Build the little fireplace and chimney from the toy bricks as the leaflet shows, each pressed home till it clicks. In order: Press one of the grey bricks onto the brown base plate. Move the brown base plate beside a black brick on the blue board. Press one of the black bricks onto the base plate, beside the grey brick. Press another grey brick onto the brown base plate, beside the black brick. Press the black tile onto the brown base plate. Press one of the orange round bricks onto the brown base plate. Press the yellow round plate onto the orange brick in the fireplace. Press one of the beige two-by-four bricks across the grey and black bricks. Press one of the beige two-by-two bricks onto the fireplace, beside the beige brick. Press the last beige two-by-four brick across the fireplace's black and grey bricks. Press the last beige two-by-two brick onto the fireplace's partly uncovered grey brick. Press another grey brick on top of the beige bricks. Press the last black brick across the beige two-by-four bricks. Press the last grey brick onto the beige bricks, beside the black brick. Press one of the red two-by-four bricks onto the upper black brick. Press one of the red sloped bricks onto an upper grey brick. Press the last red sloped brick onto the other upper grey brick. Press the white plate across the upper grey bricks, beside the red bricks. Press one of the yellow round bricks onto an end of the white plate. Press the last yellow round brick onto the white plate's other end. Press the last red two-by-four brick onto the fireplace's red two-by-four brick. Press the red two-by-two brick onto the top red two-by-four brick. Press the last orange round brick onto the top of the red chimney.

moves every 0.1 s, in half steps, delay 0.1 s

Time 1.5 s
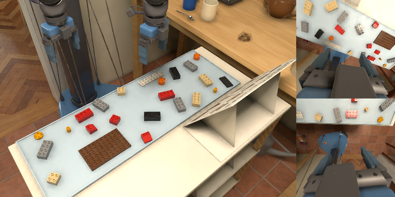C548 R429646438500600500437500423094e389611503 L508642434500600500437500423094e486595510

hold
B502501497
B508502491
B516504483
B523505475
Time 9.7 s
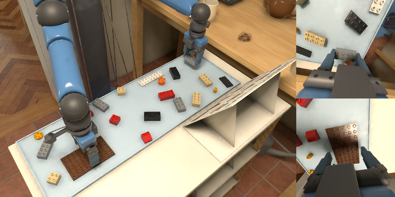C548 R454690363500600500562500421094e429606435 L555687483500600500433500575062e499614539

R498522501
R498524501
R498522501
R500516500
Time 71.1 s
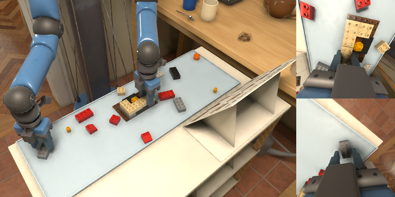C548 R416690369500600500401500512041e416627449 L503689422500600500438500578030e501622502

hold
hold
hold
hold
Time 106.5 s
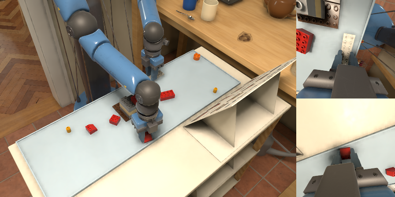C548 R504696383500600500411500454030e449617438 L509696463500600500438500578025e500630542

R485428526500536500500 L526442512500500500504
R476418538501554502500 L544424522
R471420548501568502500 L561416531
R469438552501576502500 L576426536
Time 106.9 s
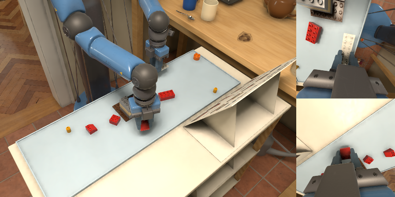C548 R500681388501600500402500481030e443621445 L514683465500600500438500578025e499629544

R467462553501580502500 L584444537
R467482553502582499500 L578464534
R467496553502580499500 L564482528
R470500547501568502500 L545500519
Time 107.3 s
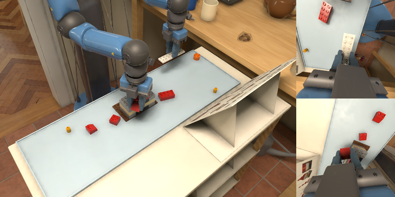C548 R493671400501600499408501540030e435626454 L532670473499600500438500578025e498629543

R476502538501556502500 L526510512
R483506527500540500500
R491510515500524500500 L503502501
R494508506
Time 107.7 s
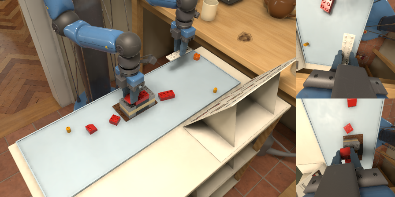C548 R488672409500600500434500575030e429628460 L538671476500600500438500578025e498629543

R498502501500502500500
hold
hold
hold
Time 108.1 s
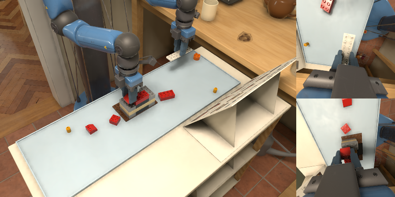C548 R487673410500600500438500578030e428628461 L538671476500600500438500578025e498629543

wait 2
R500508500
R499518503
R499518503
R498514501
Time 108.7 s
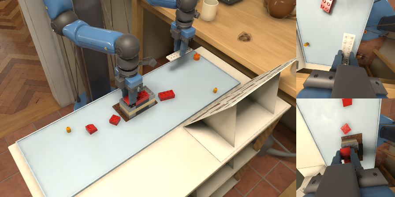C548 R487675410500600500437500578030e427628461 L538671476500600500438500578025e498629542

R500512500
R501514502
R501512502
R500510500
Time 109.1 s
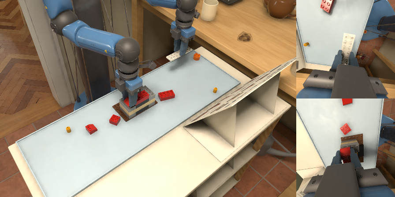C548 R487678410500600500437500578030e427628462 L538671476500600500438500578025e498629542

R500506500
R500504500
R500508500
R500512500
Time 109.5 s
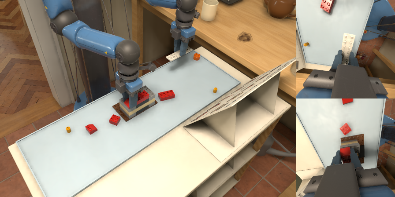C548 R488680410500600500438500578030e427628462 L538671476500600500438500578025e498629542

R500516500
R500520500
hold
hold
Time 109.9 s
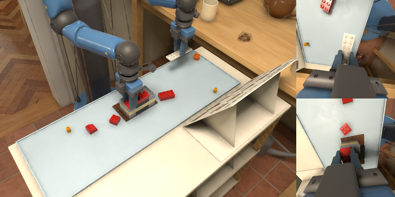C548 R488681410500600500438500578030e427628462 L538671476500600500438500578025e498629543

R498508501
R498502501500500500510
R499500503
hold
hold
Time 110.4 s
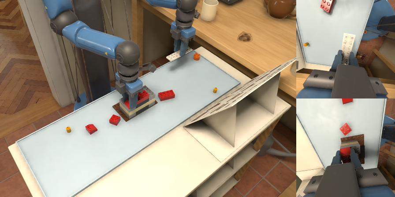C548 R488681410500600499438500578030e427629462 L539671476500600500438500578025e498630542

hold
hold
R501498497
R501490497
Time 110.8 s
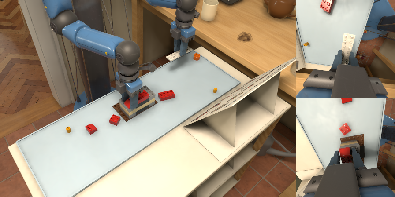C548 R487681410500600500438500578040e427629462 L538671476500600500438500578025e498629542

R500482500
R498474501
R497470499
R490478495
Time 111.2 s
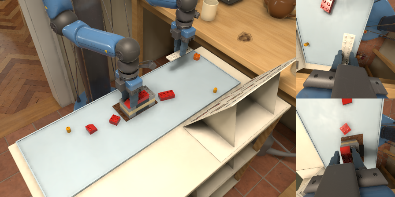C548 R487677410500600499438500578040e427628462 L538671476500600500438500578025e498629542

R479492489
R456500478
R434504465500498500500
R414516456
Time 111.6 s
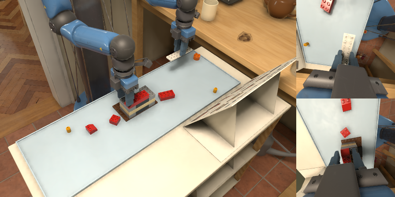C548 R482674407500600500438500578040e425629462 L539671476500600500438500578025e498629543

R404526451501498502500
R409538451
R419550456500498500500
R441550468
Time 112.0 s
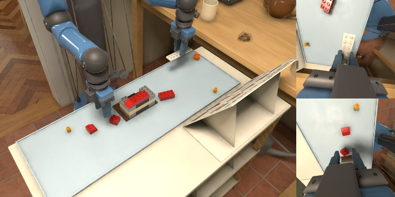C548 R464679398500600500436500577040e420629464 L538671476500600500438500578025e498629543

R461542479
R479530489
R493516497
R500506500498500501500
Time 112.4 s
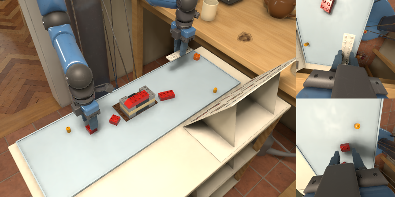C548 R452689392500600501436500577040e419629465 L538671476500600500438500578025e498629543

hold
hold
hold
hold
R500512500500498500500
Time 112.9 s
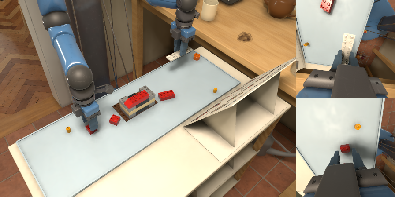C548 R452690392500600500436500577040e419629465 L538671476500600500438500578025e498629542

R502522499
R502524499
R500522500
R500516500
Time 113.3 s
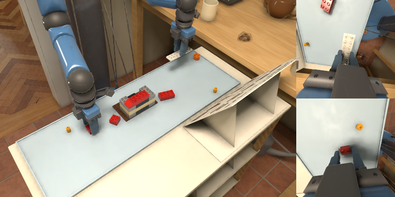C548 R453694392500600500435500576040e419629464 L538671476500600500438500578025e498629543

R500508500500500500460
hold
hold
hold
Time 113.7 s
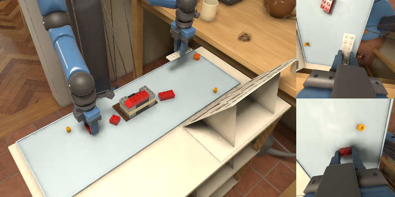C548 R452697392500600500435500576031e419629464 L538671476500600500438500578025e498629542

hold
R500492500
R501482502
R506466506
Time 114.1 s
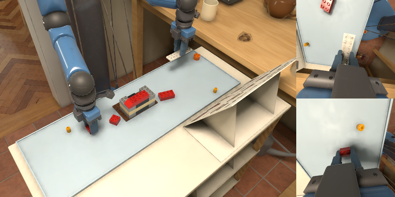C548 R453696392500600500435500576030e419629464 L538671476500600500438500578025e498629543

R515450509
R535434523
R555426536
R577430549500502500500
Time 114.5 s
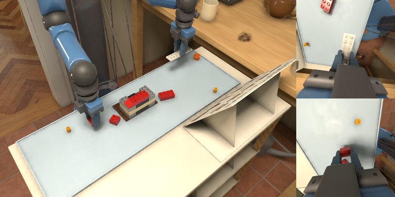C548 R457685395500600500435500576030e419629465 L538671476500600500438500578025e498629542

R595438559
R601456565
R604472565502502499500
R604486565
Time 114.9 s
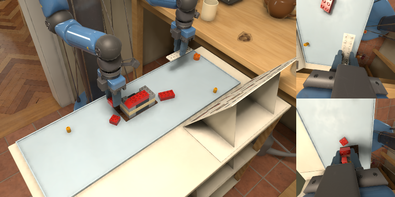C548 R476672407499600499436500577030e423629464 L538671476500600500438500578025e498629542

R602496562502502499500
R588504556502502499500
R574510548
R553514533
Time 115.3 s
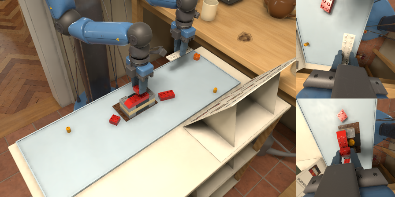C548 R498670420499600500437500578030e432628461 L538671476500600500438500578025e498629542

R530514519
R512510509
R504504502
hold
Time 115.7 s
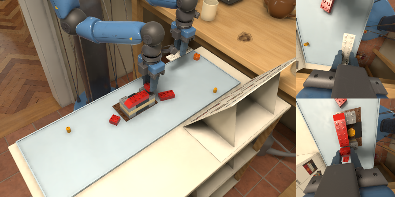C548 R506673425499600500437500578030e436627461 L539671476500600500438500578025e498629542

hold
hold
hold
R500498500
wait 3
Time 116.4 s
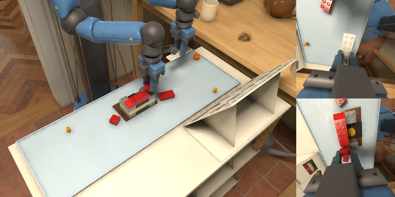C548 R506673425500600500437500578030e436627461 L538671476500600500438500578025e498629543

R501508502500502500500
R501516502
R501516502
R500514500
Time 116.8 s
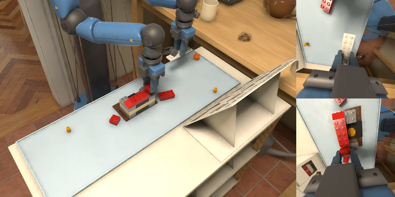C548 R506675425500600500438500578030e436627461 L538671476500600500438500578025e498629543

R498514501
R497514499
R499512498
R500508500
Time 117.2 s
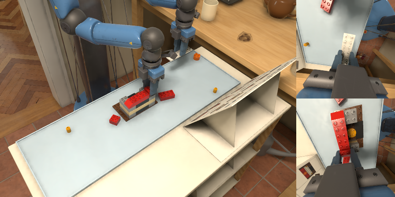C548 R506678425500600500438500578030e435627461 L538671476500600500438500578025e498629542

R500506500
R500506500
R500508500
R500512500
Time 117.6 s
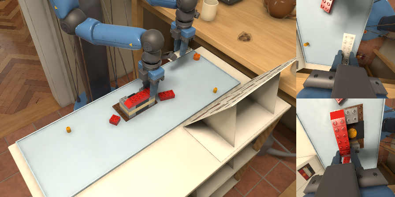C548 R506680425500600500438500578030e435627461 L538671476500600500438500578025e498629542

R500516500
R500518500
hold
hold
R498508501
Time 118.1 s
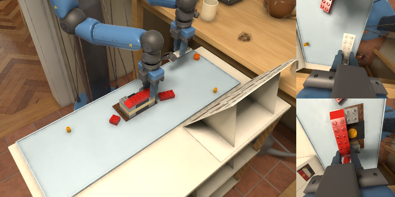C548 R506681425500600500438500578030e436627461 L538671476500600500438500578025e498629543

R498502501500500500510
R498500501
hold
hold
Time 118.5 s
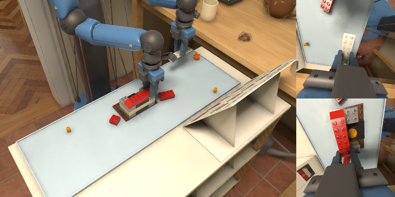C548 R506681425500600500438500578030e435627461 L539671476500600500438500578025e498630543

hold
hold
R500498500
R500488500
R500476500
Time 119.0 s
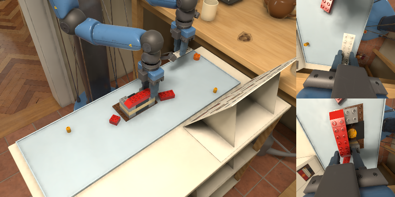C548 R506681425500600500438500578040e435627461 L538671476500600500438500578025e498629542

R500468500
R497468499500498500500 L497500499
R490480495500492500500 L490496492
R477492489500484500485 L480494479
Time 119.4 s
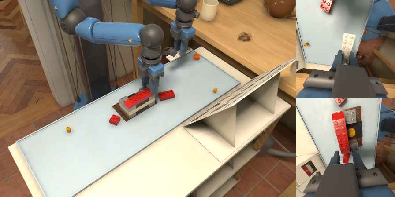C548 R506674425500600500437500578040e435627461 L538671476500600500438500578025e498629543

R452498475500468500500 L463490459
R427500465501450502500 L446486439
R406500454501436502500 L428488422
R393502448500426500500 L417494410
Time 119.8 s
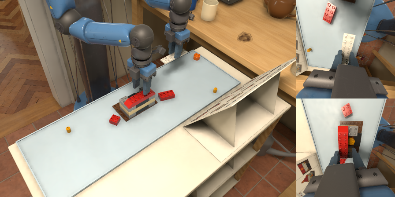C548 R496673420500600500420500560039e429628463 L530669467500600500438500578025e500630539

R387502445498422501500 L414500405
R387500445498422501500 L414504405
R389506446498422501500 L415508407
R390514448498424501500 L417512410
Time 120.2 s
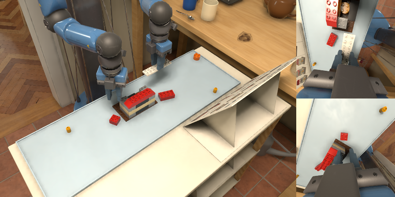C548 R471673409501600500400501506025e419630468 L511669447501600501438500578025e502628524

R390530448499424503500 L427514420
R392544447499424503500 L439514432
R402556452499432503500 L456510452
R417558460498442501500 L472506470
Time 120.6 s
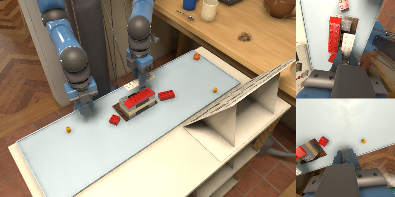C548 R446680397501600501414501449025e416630471 L494672430500600501438500578025e499625509

R440544471498458501500 L488502484
R462528481498474504500 L497500495
R482514490498486504500
R493504497498496501500
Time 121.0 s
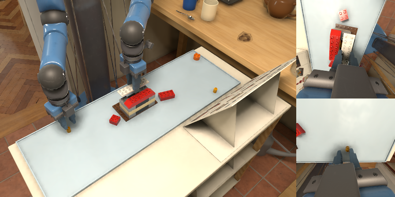C548 R432690391500600500435501424025e416630469 L490673426500600500438500578025e497623505

hold
hold
hold
L498510501
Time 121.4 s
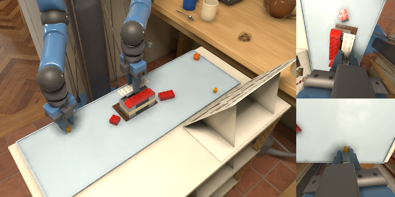C548 R431690391500600500437500423025e416630469 L490673426500600500438500578025e497623505

L499522503
L501528502
L500526500
L499516498
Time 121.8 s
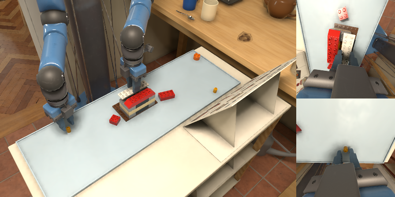C548 R431690391500600500437500423025e416630469 L490678426500600500438500578025e497623505

L500506500500500500510
L500502500500500500504
L500500500
L500492500
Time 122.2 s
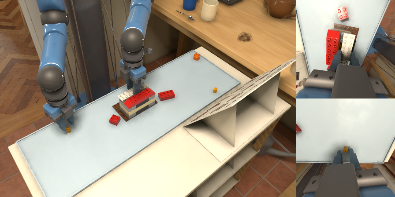C548 R431690391500600500437500423025e416630469 L490680426500600500438500578035e497623505

L498486501
L496486505
L492490510
L481494523
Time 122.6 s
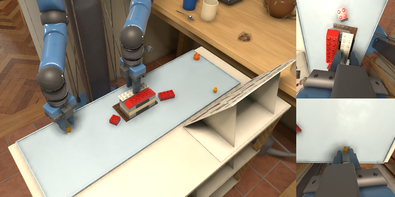C548 R431690391500600500437500423025e416630469 L490677427500600500438500578029e497623506

L471498537
L471504537
L477510528
L488520515
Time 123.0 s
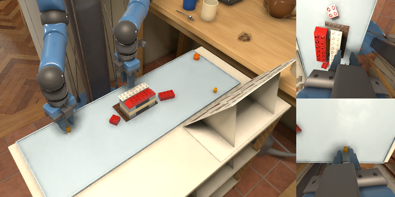C548 R431690391500600500437500423025e416630469 L484677434500600500438500578029e496625512

L496526505
R502500499 L500524500
L502518496
L506508491
